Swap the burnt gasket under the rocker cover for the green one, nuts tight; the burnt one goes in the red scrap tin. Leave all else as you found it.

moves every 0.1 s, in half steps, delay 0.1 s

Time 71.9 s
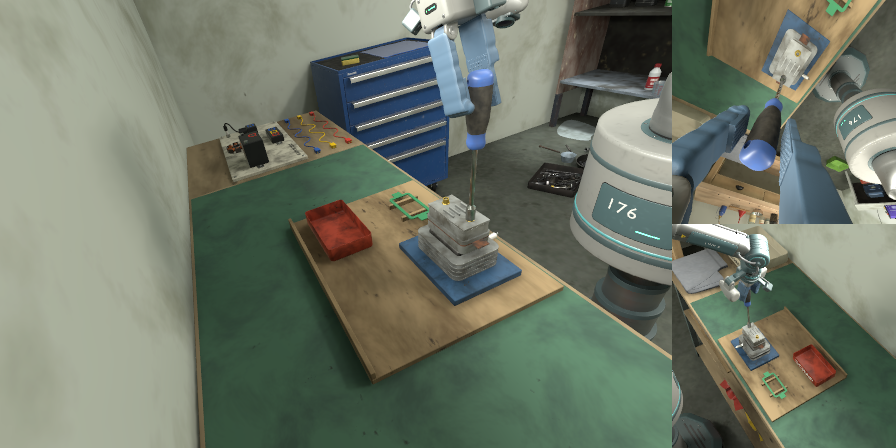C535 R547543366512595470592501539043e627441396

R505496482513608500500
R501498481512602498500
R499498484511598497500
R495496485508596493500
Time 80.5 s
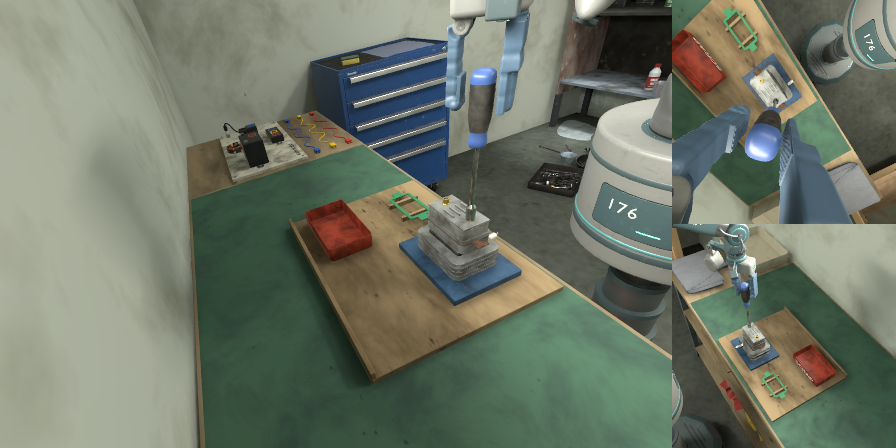C535 R547542360500600501573500432043e629440389

R488498487500620500500
R485498492501618502500
R482498497501618502500
R481498499499620502500
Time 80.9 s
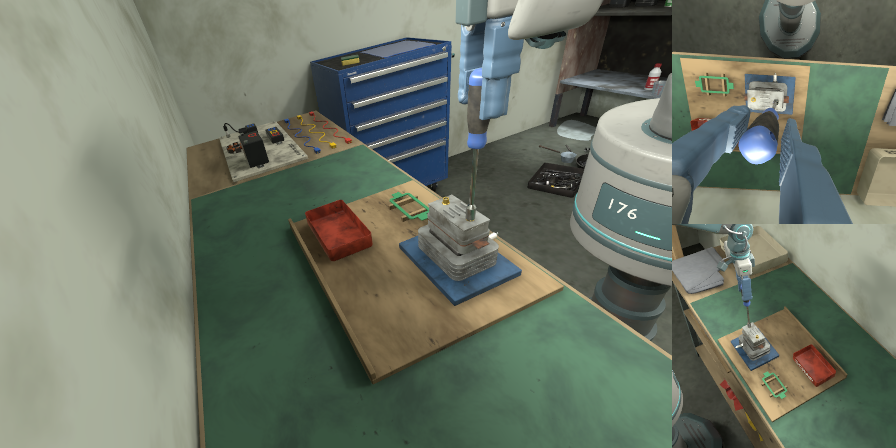C535 R544542358500600501493501400043e626442388

R482498503499620502500
R484496509501620502500
R486496515500620500500
R488498516500620500500
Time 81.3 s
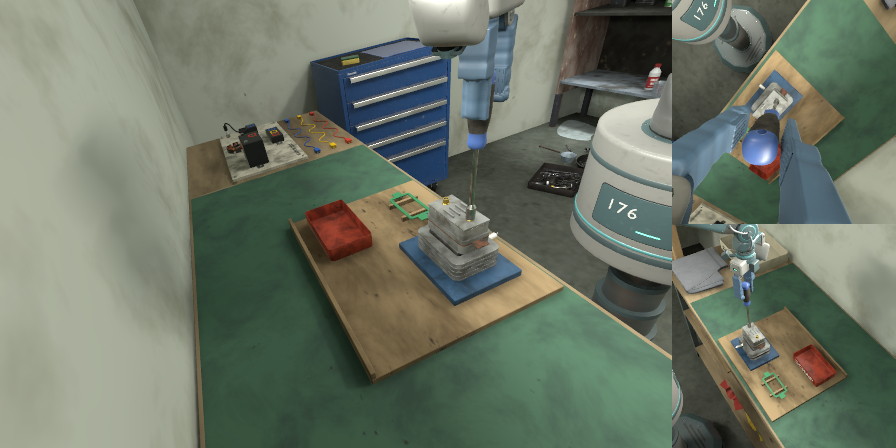C535 R540542359500600500418500443043e623443388

R493498519501620502500
R497498520501620502500
R502498522500618500500
R506498521500618500500
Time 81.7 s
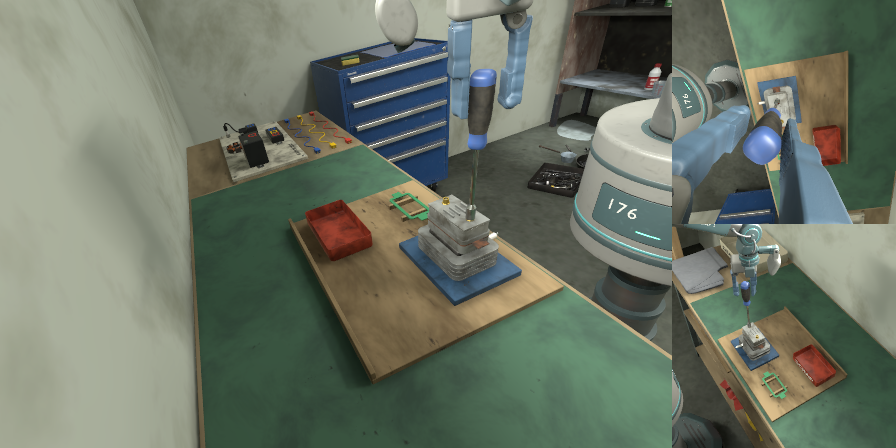C535 R538542363500600499404501529043e622443389

R513498515502620499500
R517498509502612499500
R514498504502570501500
hold
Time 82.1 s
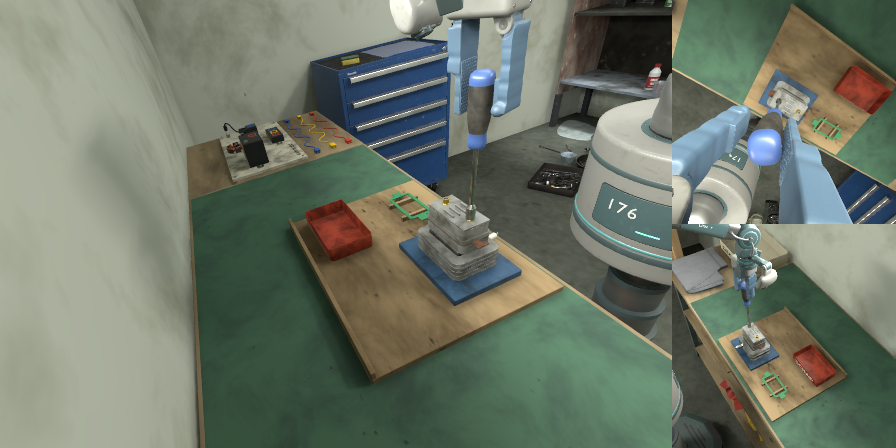C535 R540543366500600500449500586043e625442390

R504496499500504500500
R502498499
hold
R502498499500498500474
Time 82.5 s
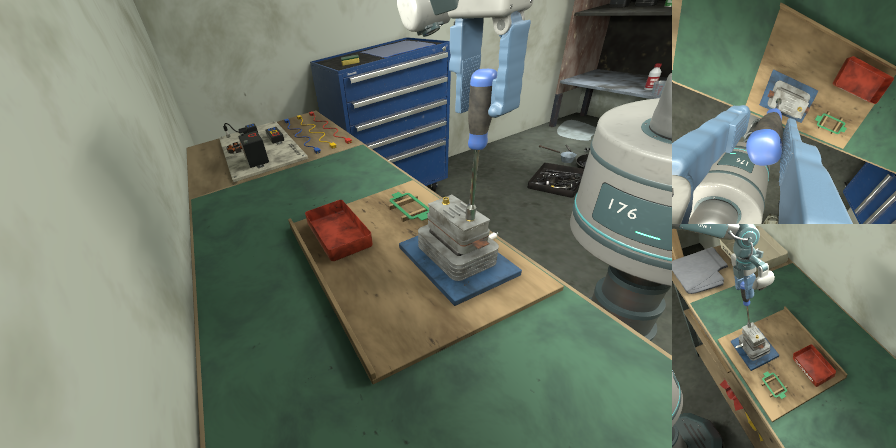C535 R540543366500600500451500587043e625442390

hold
hold
hold
hold
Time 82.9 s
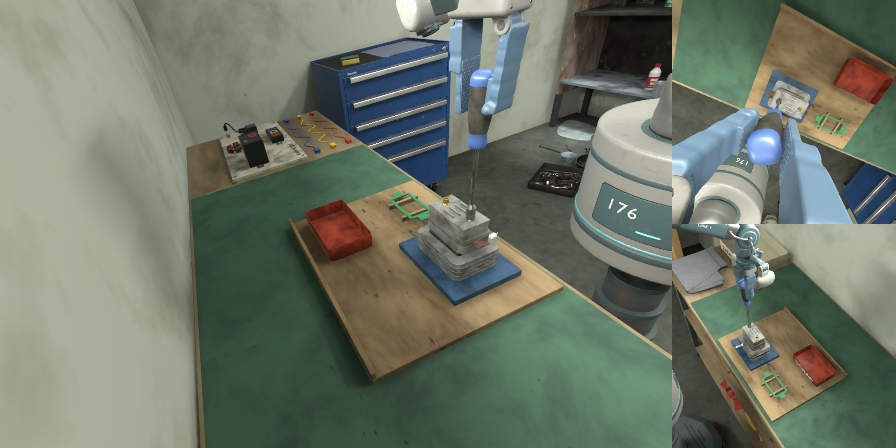C535 R540543366500600500450500587032e624442390

hold
R502498499500492500500
R499496496500450500500
R497496489500406500500
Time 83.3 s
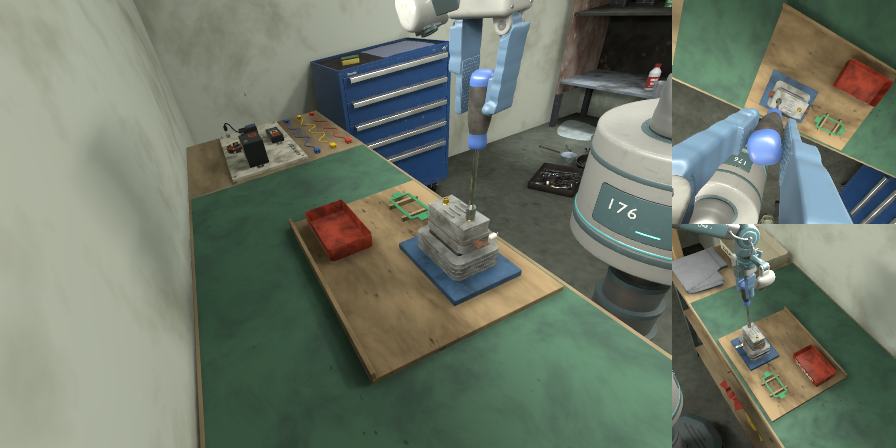C535 R540543365500600500437500578032e624442390

R498498486500386500500
R499498484498382501500
R504498484498380499500
R506498484498380499500
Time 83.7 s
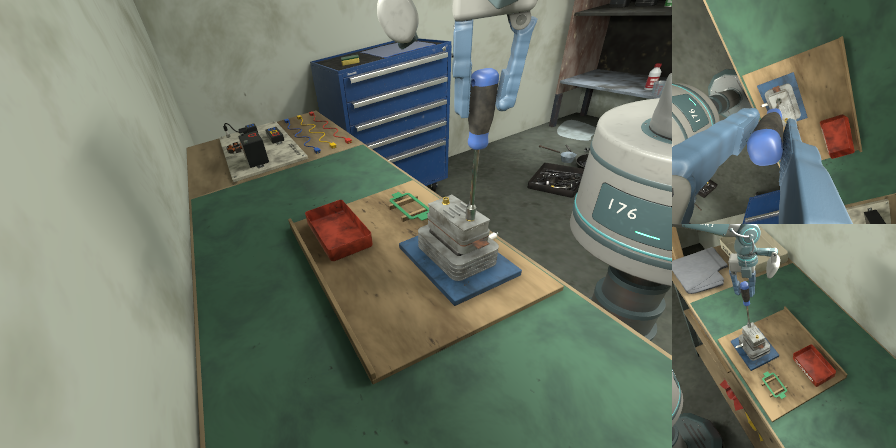C535 R539543362500600501400500502032e623442388

R511496486498380499500
R513496488498380499500
R516496489498380499500
R517496493499382498500
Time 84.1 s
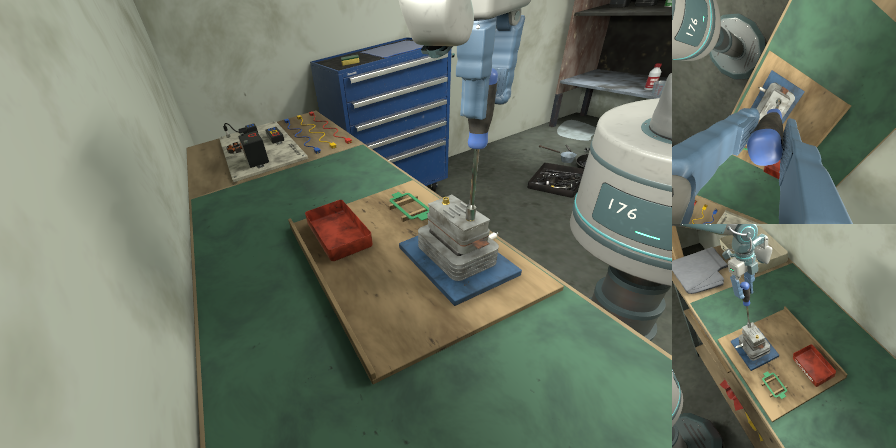C535 R541543359499600500436500423032e625442388

R518496497499382498500
R518496499499380498500
R518496503499380498500
R516496506499380498500
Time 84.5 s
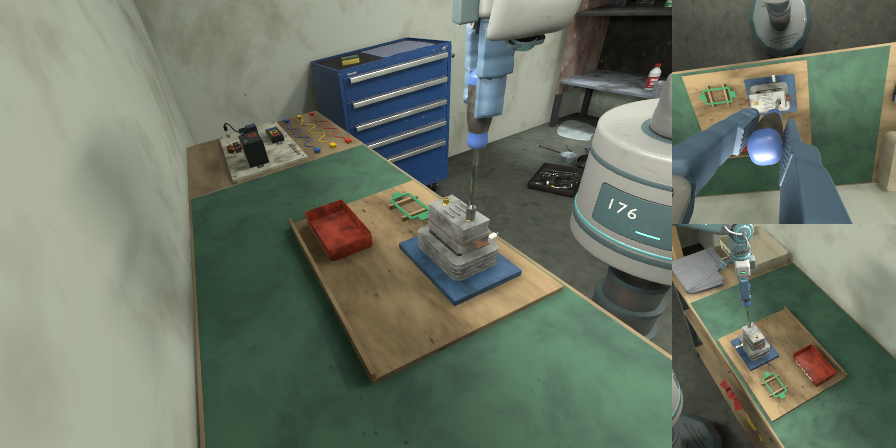C535 R545542359499600501519501402032e627441389

R516496510498380499500
R514496512498380499500
R510496514499380498500
R506496513499382498500
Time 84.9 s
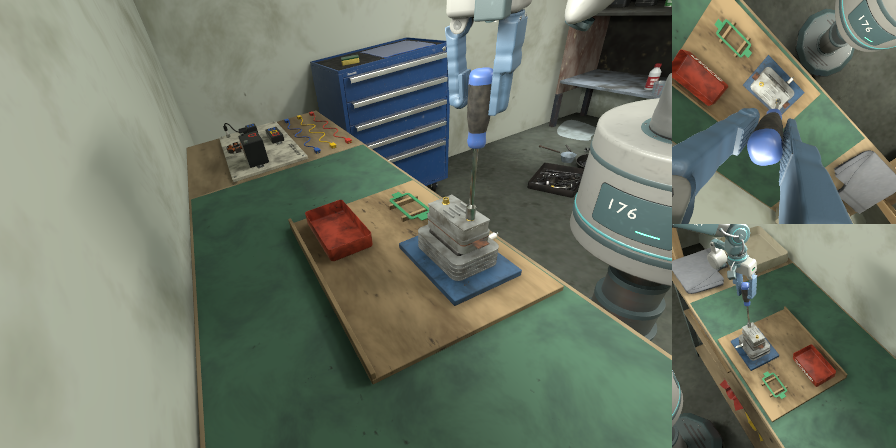C535 R547542362499600500589501454032e630440390

R504496513499382498500
R500498515499380498500
R498498515499380498500
R495498512501380498500
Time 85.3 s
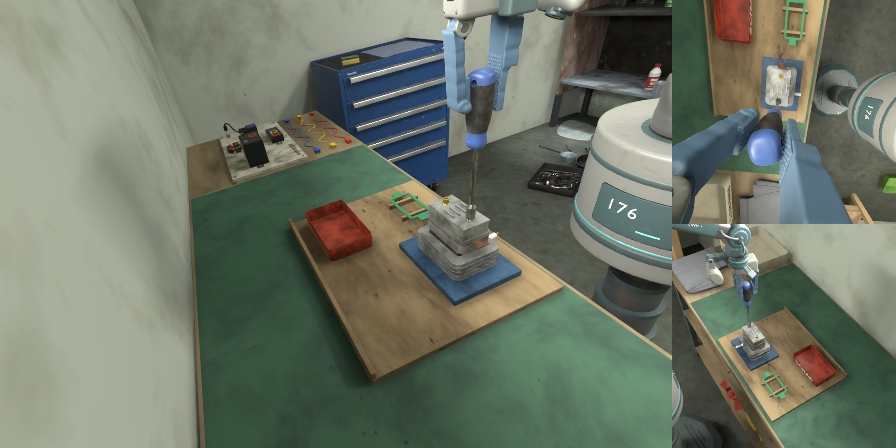C535 R546542365499600499596501530032e630440391

R492498509502380499500
R490498507502380499500
R487498506500380500500
R488498502500388500500
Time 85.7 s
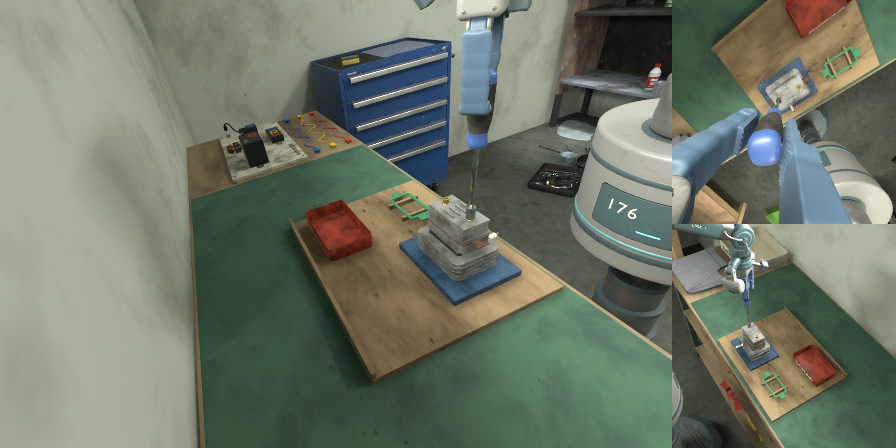C535 R543542367500600500526500597032e627441391

R494498500500430500500
R500498500501474502500
R502498499
hold
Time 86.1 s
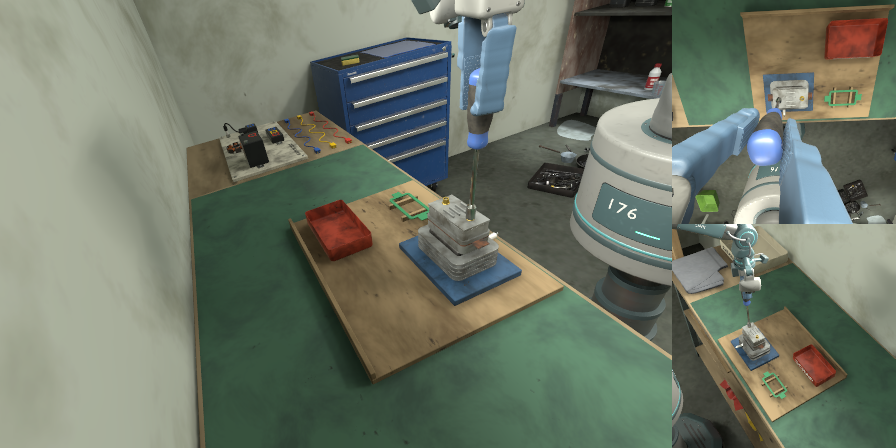C535 R542542367500600500495500600032e626441391

hold
hold
R502498501500500500511
hold
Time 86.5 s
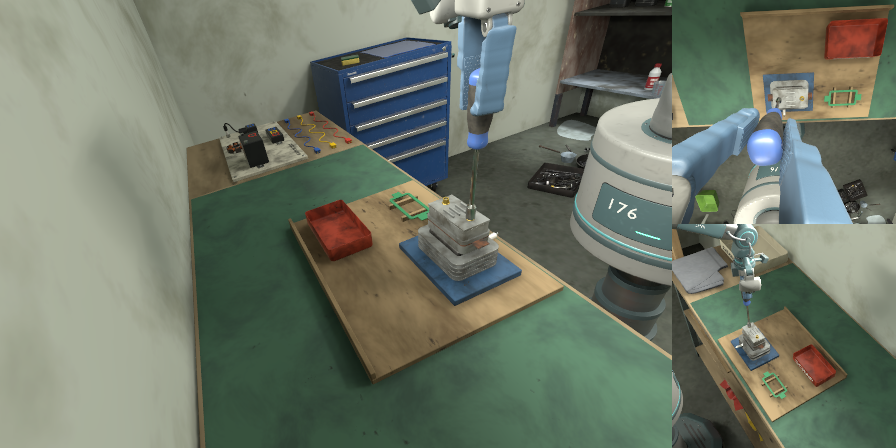C535 R542542366501600500495500600032e626441390

hold
hold
hold
hold
R507496502501526502500
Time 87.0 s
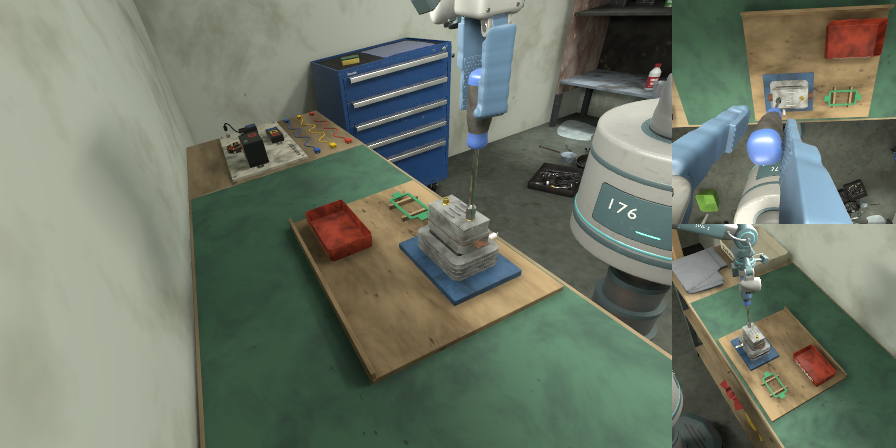C535 R542542367501600500495500600043e626441391

R514496506501570502500
R521496506500600500500
R521498502500610500500
R519498492500612500500
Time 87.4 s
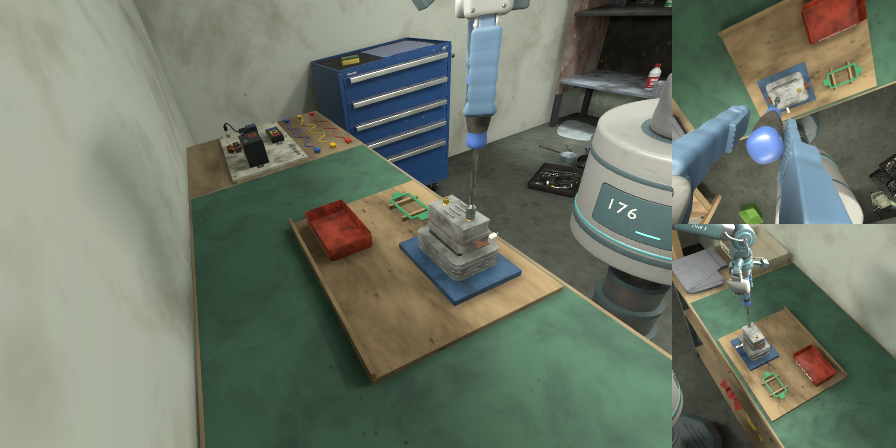C535 R545542368500600500547500588043e629440391

R517498487500612500500
R516498485500612500500
R513498481500612500500
R507498481500610500500
